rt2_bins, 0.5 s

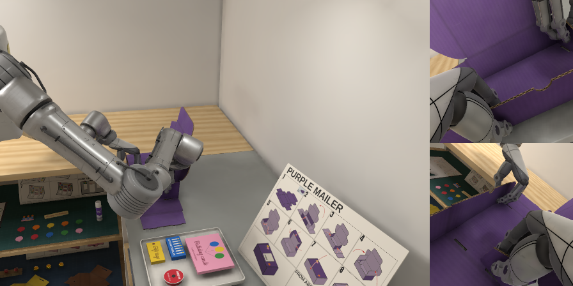R 539 -109 45, -7 3 -100, 3 100 2, 0, tips 18 46 133, 24 61 136, 6 56 135, -12 51 131. L 485 95 22, -3 -17 -99, -98 19 -1, 0, tips 17 -41 133, 22 -53 133, 5 -55 133, -12 -57 130. Base. Camera 4 -1251 817, 49 76 -43, 85 -52 3

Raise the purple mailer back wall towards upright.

0 128 128 128 128 128 128 255 128 128 128 128 128 128 128 128 128 129 127 128 128 128 128 128 128 128 255 128 128 128 128 128 128 128 128 128 128 128 128 128 128 128
